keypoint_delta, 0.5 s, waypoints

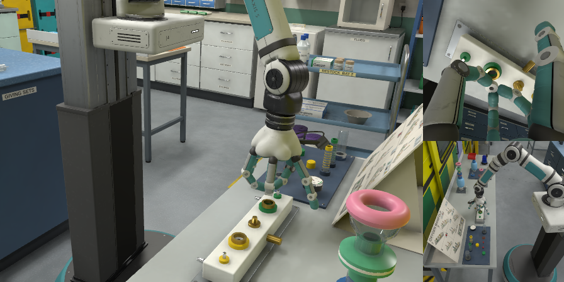R 146 434 795, -4 100 -3, -77 -4 -64, 15, tips 0 -17 132, 95 -31 142, 8 11 132, -10 13 133, -95 -31 142. Base. Camera 515, 2 38 93, 100 -4 0

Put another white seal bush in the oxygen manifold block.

R500517499489499492512500511t500503498i500500500m500499499r501496498l499500500 B500500500
